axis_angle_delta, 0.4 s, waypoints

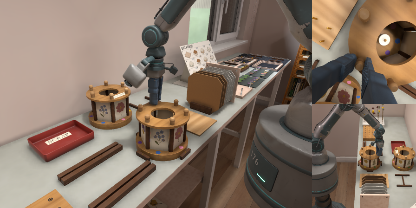R 487 -257 155, 1 2 -100, 41 91 2, 17. Base. Camera 530 488 496, -6 -90 -43, -100 6 2

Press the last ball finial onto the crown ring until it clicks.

position: 0.1 0.0 -0.2; rotation: 0.97 -0.23 0.08 0.4; gripper: 2.9
base: 0.0 0.0 0.0
